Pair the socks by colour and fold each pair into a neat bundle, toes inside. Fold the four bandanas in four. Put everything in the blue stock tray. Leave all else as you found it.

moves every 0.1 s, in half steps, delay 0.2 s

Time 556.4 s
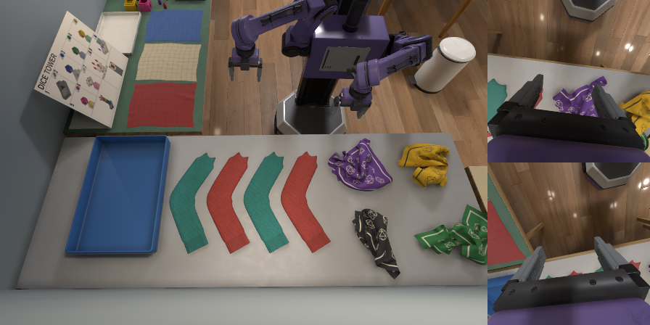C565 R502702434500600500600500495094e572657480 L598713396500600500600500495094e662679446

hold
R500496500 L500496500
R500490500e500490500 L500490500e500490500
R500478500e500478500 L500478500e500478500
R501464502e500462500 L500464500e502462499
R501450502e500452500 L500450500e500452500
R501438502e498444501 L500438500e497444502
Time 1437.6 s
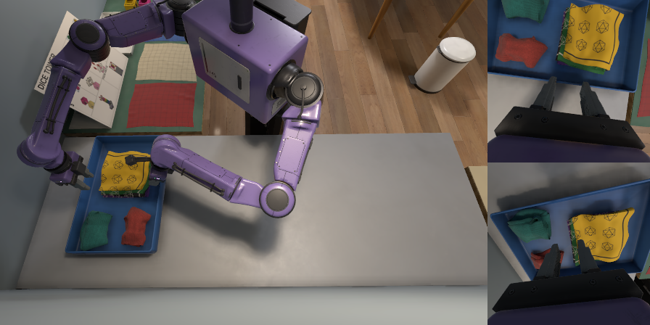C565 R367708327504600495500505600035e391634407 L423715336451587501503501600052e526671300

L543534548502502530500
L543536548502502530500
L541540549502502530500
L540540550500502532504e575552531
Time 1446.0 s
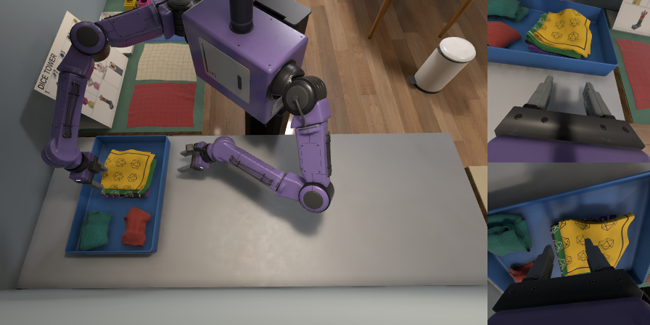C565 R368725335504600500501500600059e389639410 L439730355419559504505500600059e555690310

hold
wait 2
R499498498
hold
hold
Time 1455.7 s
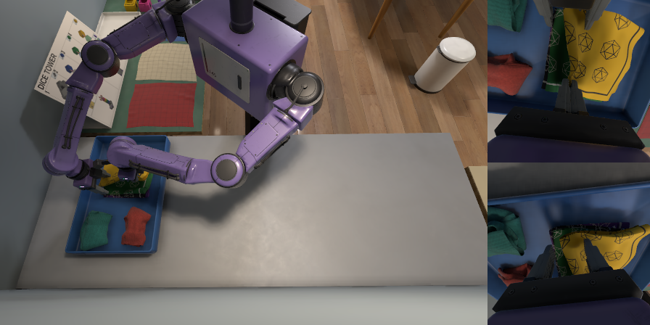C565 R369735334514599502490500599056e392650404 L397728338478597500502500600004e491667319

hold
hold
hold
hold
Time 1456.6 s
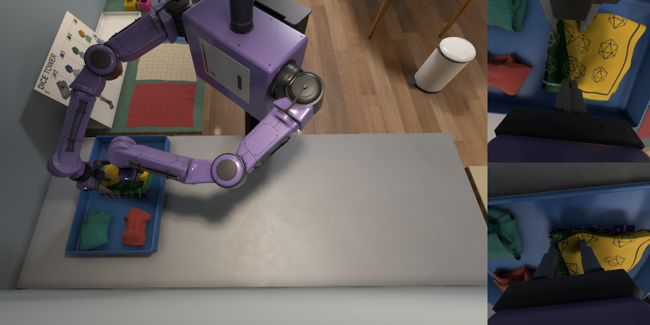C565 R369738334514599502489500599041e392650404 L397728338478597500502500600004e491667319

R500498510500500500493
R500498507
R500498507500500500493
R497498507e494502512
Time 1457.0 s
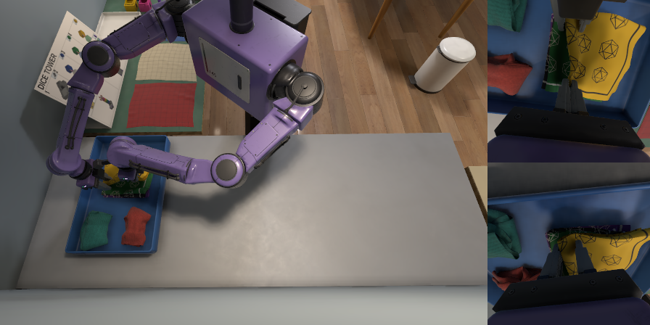C565 R369737336514599502489500599027e391649406 L397728338478597500502500600004e491667319

R498498508500500500493
R498500508
R500500507500500500495
R499500506
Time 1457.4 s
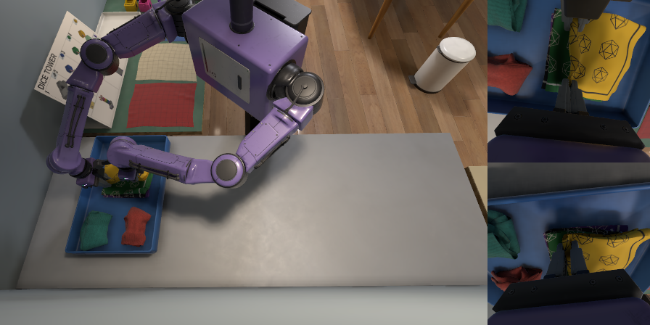C565 R369737337514599502489500599013e390649408 L397728338478597500502500600004e491668319

R500500507500500500495
R500500507500500500495
hold
R499502503
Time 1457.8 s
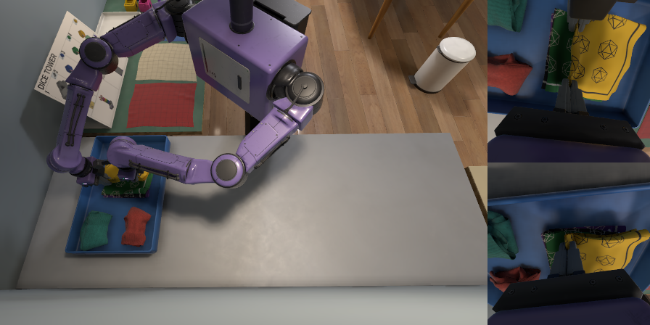C565 R369737338514599502489500599005e389649409 L397728338478597500502500600004e491668319

hold
R501502502500500500490
hold
hold
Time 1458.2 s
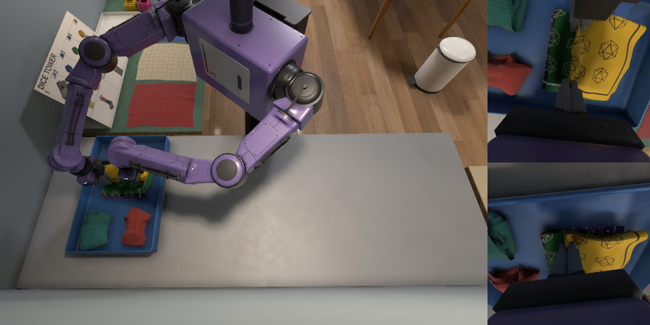C565 R368737339514599502490500599005e389649409 L397728338478597500502500600004e491668319

R500498500
hold
hold
R500494500
R501488502
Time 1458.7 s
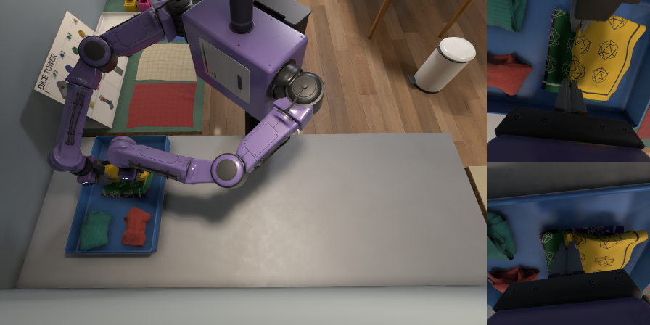C565 R368737339514599502490500599005e389648409 L397728338478597500502500600004e491668319

R501478504
R502472506
R500468507
R500466507
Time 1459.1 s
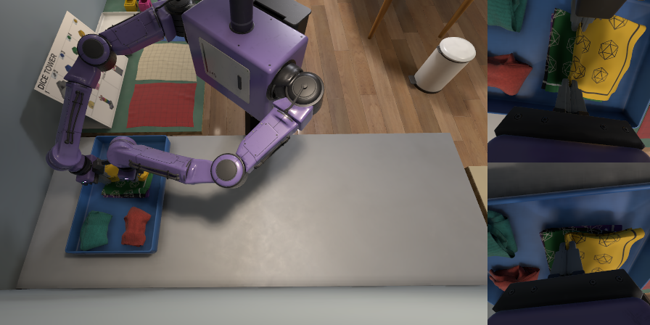C565 R368734339514599501490500599005e388646410 L397728338478597500502500600004e491668319

R500470507
R501476504
R501486504
hold
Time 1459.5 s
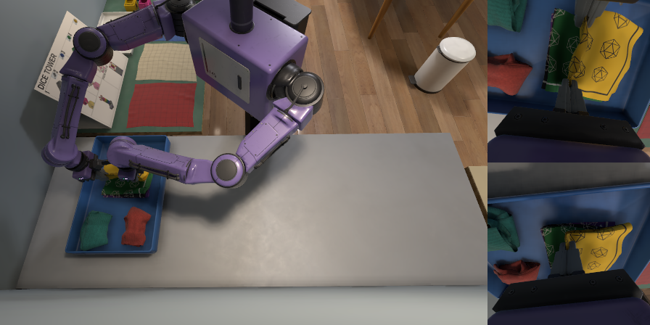C565 R369729340514599501489500599005e387643413 L397728338478597500502500600004e491668319

hold
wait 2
L500500500500500500510
hold
hold
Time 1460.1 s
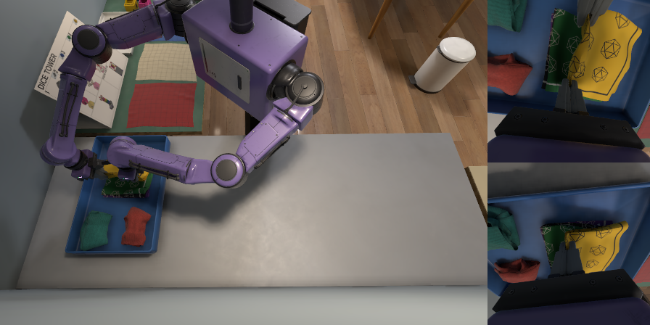C565 R368728340514599502489500599005e387642413 L397728338478597500502500600004e491668319

hold
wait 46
L500500500500500500515
L500502500
L500504500500500500516
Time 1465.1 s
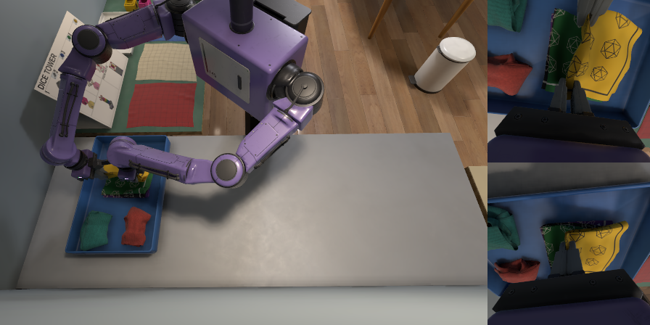C565 R369729340514599502489500599005e387642413 L397728338478597500502500600019e491668319

L498510501
L498516501
L497520502
L497520502
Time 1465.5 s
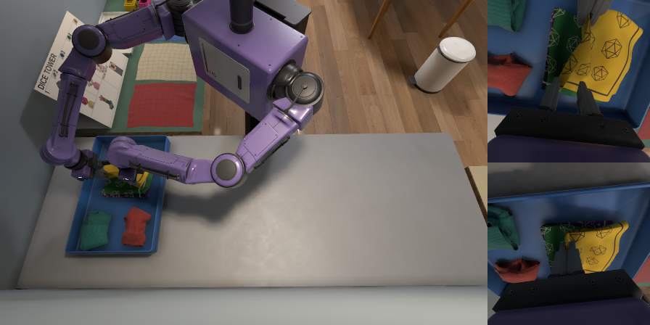C565 R369728340514599502489500599005e387642413 L397729339478597500502500600035e491668320

hold
hold
hold
hold
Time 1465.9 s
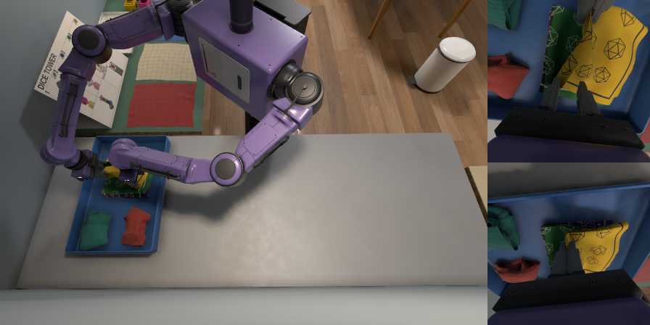C565 R369729340514599502489500599005e387642413 L397732339478598500502500600035e490669321

L499500496500500500515
L497500492500500500523
L494500492
L493502493
L494508495
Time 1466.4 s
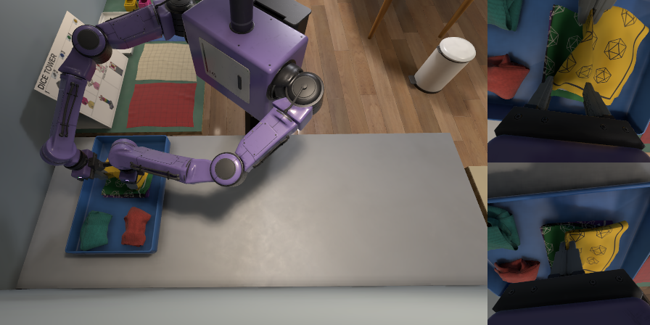C565 R369729340514599502489500599005e387642413 L396732338478598500502500600058e490669321

L495516496
L497520499
L498520501
L498514501
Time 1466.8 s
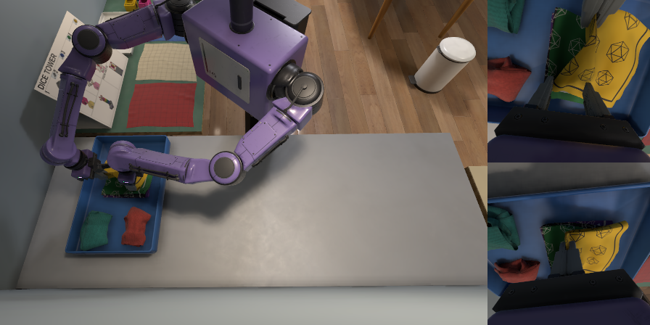C565 R369729340514599502489500599005e387642413 L395733337478597500502500600058e489670322

hold
hold
hold
hold
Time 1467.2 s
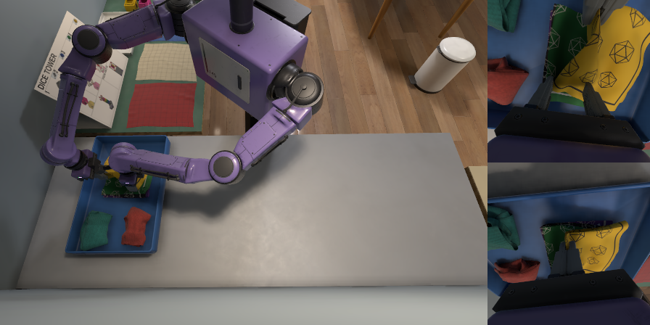C565 R369729340514599502489500599005e387642413 L395736337478597500502500600058e489670323

L501500497500500500497
L501500494500500500490
L502500492
L500500490500500500496
L499502491
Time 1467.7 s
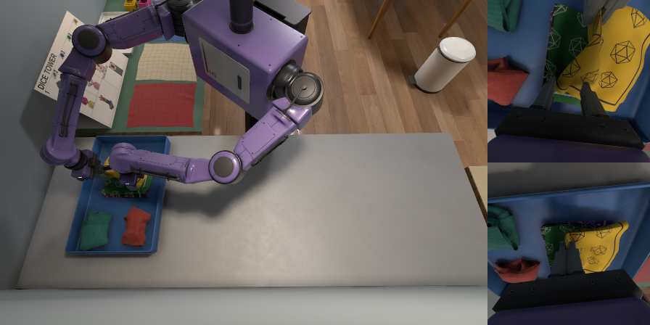C565 R369729340514599502489500599005e387642413 L395736337478598500502500600048e489670323

L499504491500500500497
L499508496
L501510497500500500497
L502512499
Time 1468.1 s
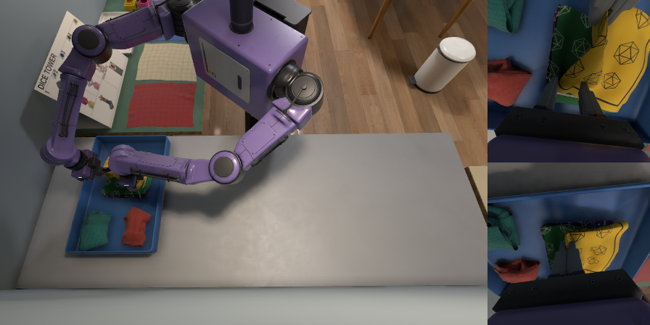C565 R369729340514599502489500599005e387642413 L395736335478598500502500600041e489671323

L500512500500500500493
L501510502
L501508504500500500494
L500506507
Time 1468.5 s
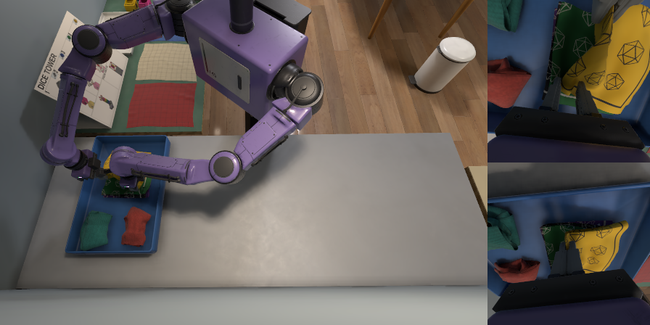C565 R369729340514599502489500599005e387642413 L395738335478598500502500600031e489671324

L500506507500500500494
L500504507
L500504507500500500496
L500502507
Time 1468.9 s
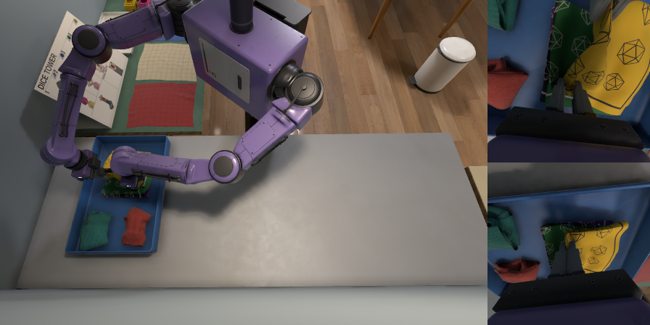C565 R369729340514599502489500599005e387642413 L395739336478598500502500600019e489672324

L501502509501500502497
hold
hold
L501500502
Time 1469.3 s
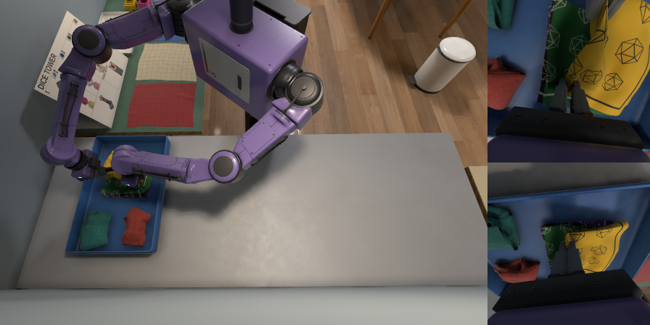C565 R369729340514599502489500599005e387642413 L395740338477597500502500600013e489672324

hold
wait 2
L501500502500500500495
L501498504500500500494
L501496504499500498495
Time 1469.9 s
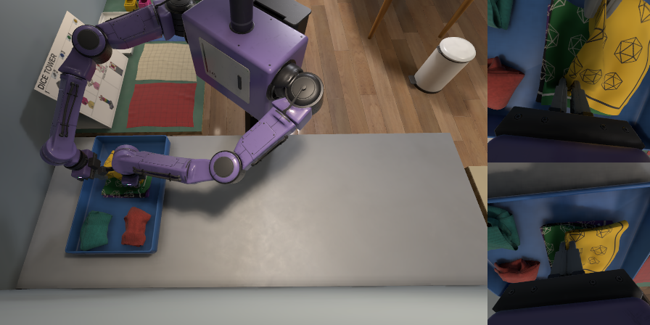C565 R369729340514599502489500599005e387642413 L395740338477597501502500600010e489672324

L501494504500500500495
hold
hold
hold
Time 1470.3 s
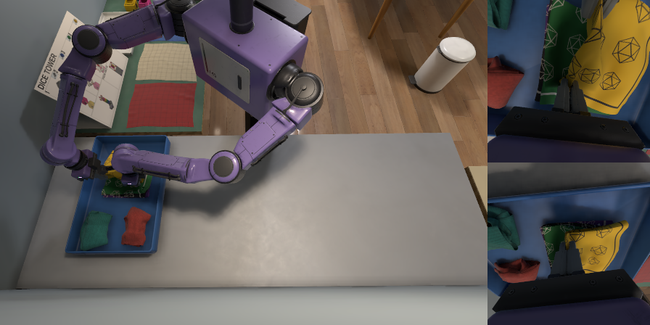C565 R368729341514599502489500599005e387642413 L395739338477597500502500600007e489672324

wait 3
L501494502
R500498500 L501488502
R500496500500502500500 L504476502
R501494502500504500500 L505470504
